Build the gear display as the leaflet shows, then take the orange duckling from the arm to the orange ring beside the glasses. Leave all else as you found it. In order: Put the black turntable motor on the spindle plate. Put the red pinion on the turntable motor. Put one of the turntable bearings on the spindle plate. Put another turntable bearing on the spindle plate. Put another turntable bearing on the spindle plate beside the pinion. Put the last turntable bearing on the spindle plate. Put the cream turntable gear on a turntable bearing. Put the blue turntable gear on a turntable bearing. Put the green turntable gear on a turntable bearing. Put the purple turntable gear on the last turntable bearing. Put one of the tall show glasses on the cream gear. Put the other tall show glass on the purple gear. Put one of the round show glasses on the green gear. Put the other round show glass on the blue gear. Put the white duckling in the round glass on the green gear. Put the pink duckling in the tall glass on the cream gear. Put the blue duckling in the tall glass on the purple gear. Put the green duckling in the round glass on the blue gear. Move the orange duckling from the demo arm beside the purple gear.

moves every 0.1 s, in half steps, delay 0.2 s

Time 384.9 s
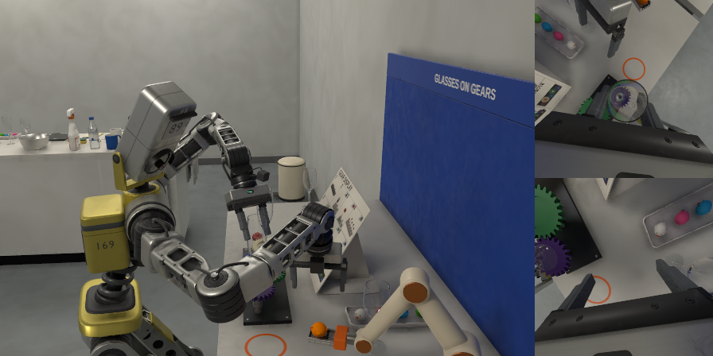C517 R531656513505597525598500482108e478622453 L494630533524587456412500452049e458577625

L498510501
L498510501
L500508500
L502508499
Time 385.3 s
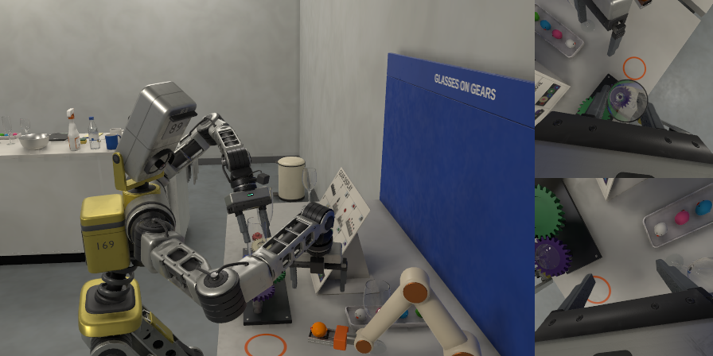C517 R531656513505597525598500482108e478622453 L494632533524587456412500452049e458577625

L500508500
hold
hold
hold
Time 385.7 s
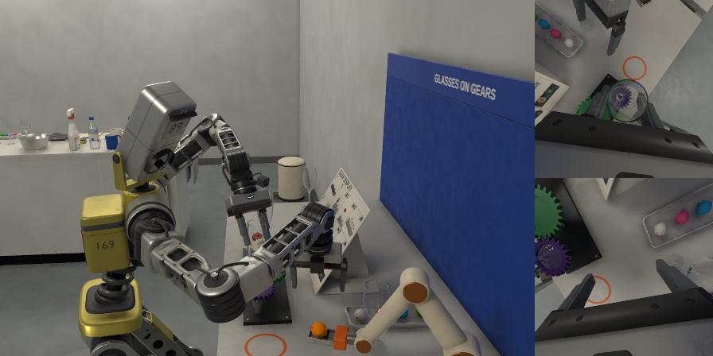C517 R531656513505597525598500482108e478622453 L494633533524586456412500452049e458578626

L500500500500500500500
hold
hold
hold
L500500500500500500517
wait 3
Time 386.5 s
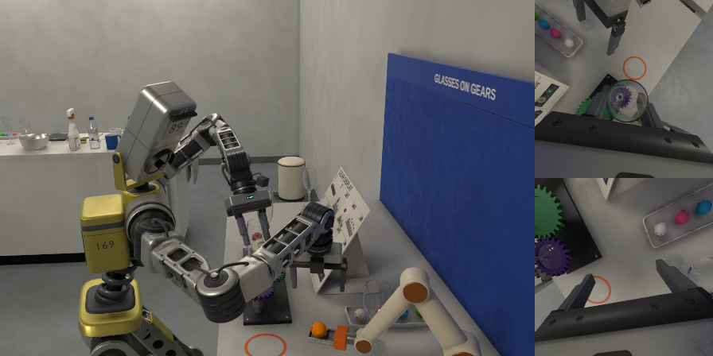C517 R531656513505597525598500482108e478622453 L494633533524586456412500452065e458578626

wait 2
L499492503
L499480505501500502500
R498502501 L496460509
L494444513
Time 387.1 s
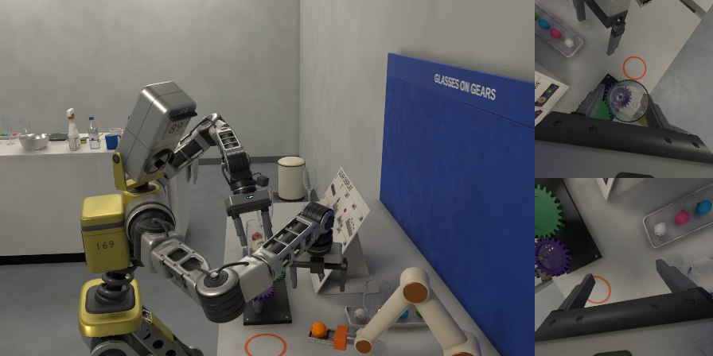C517 R531656513505597525598500482108e478622453 L493632533524587456412500452066e458577626

L494440522500498500500
L498444536499494498523
L506456559496490498500
L515470579496484498500
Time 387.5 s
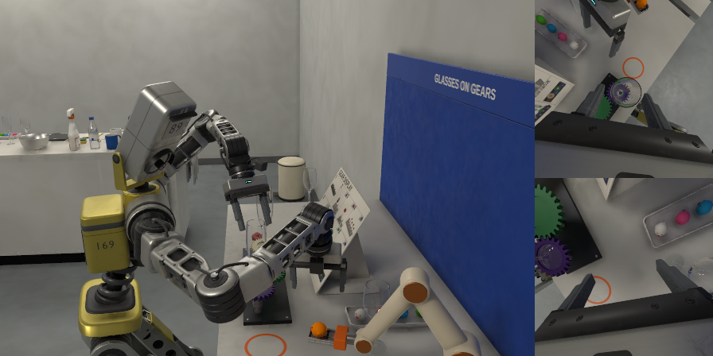C517 R531656513505597525598500482108e478622453 L492621537524587456413500451066e454574631

L526484593494478497500
L530492600493476495500
L532494604494474494500
L533496606495474496500e456506569
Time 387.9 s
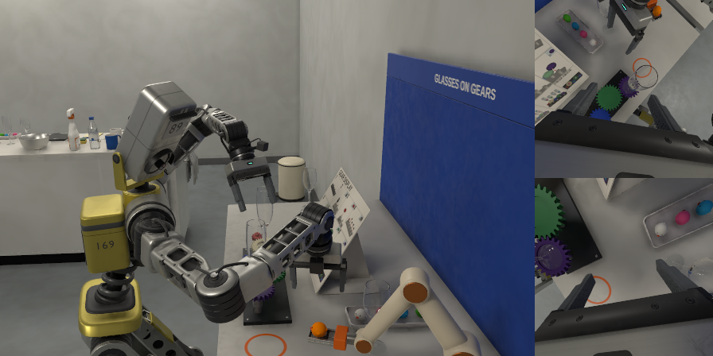C517 R531656513505597525598500482108e478622453 L496615556533584456420500440089e447574647

L533496606494474494500
L533494606496474493500
L533496606496474493500
L533498606496474493500
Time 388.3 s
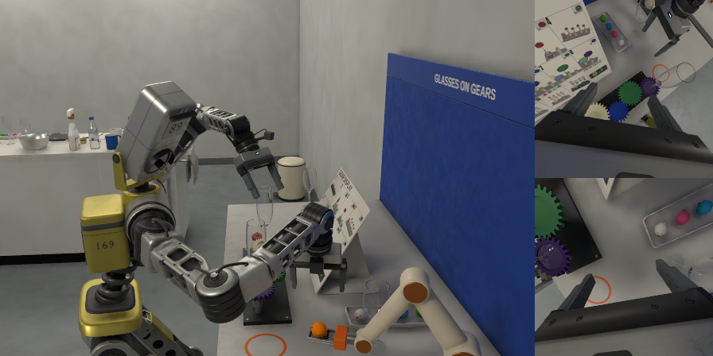C517 R531656513505597525598500482108e478622453 L503614579545580460434500425089e438576662

L534498607496476493500
L534502607496476493500e461522541
L531508607496474493500e461520536
L528510606498474492500
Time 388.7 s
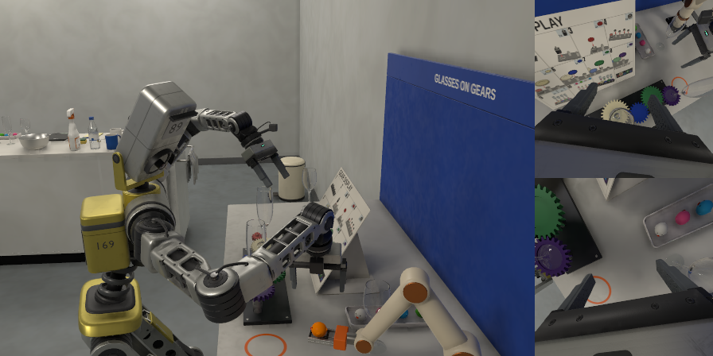C517 R531656513505597525598500482108e478622453 L511613603556576467449500414089e429582673

L528516606498474492500
L529520608498474492500
L527522607498474492500
L527524607498474492500
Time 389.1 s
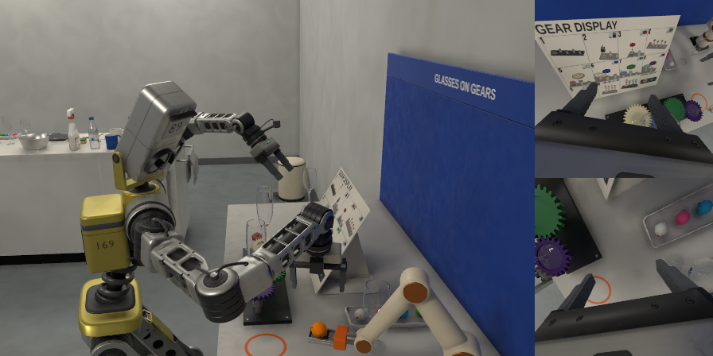C517 R531656513505597525598500482108e478622453 L517616626566572477467500406089e421588680

L527524607498474492500e475522517
L525524608499476491500
L524524606499476491500
L524524606500474493500
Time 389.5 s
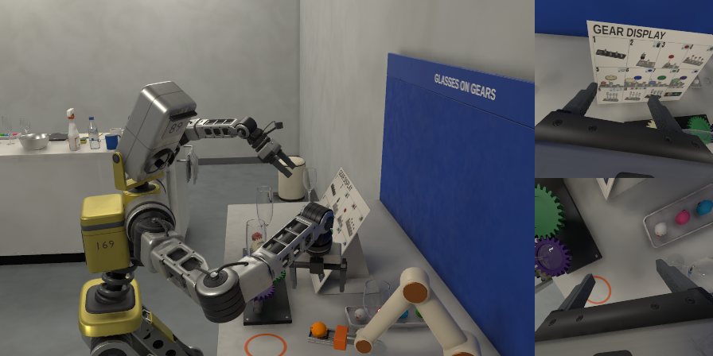C517 R531656513505597525598500482108e478622453 L523621650573567489486500401089e416594684

L525524608502474492500
L525524608501474490500
L525524608499474491500e502512503
L522524607502474492500e510510501
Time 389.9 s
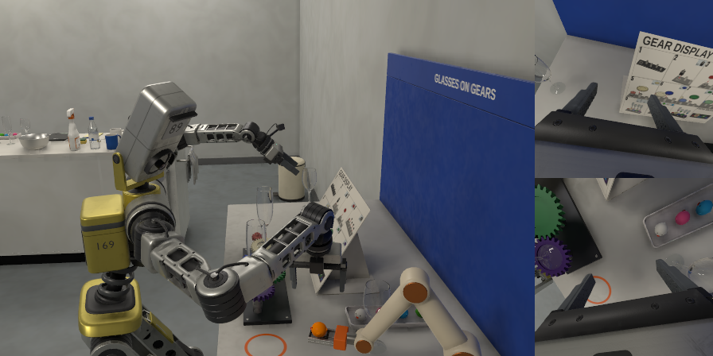C517 R531656513505597525598500482108e478622453 L528627674578563504505500400089e415599687

R500500500 L522524607502474492500e512512500
L524526606502476492500e521510497
L524524606502476492500
L524522606504474491500
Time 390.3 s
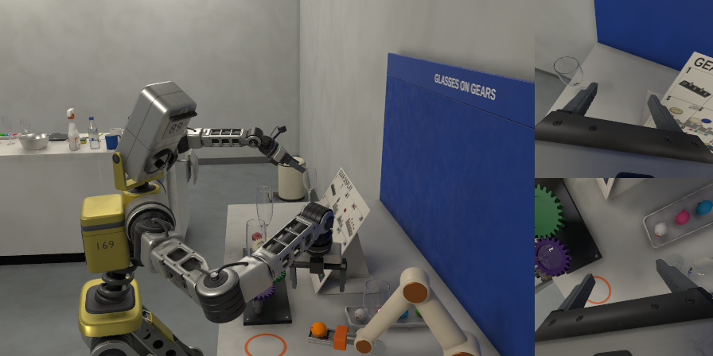C517 R531656513505597525598500482108e478622453 L533632698579558520524500403089e418601686

L522522603504476491500
L520522595503478494500
L516516572501482495500
L511508544502488496500
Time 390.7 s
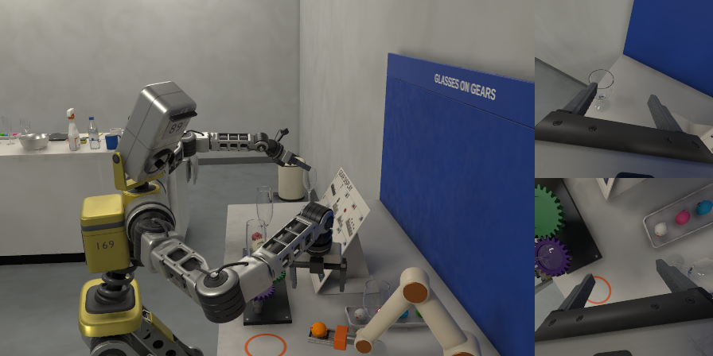C517 R531656513505597525598500482108e478622453 L538638721578552535541500409089e426606685

L506502519
L503500505
hold
L500500500
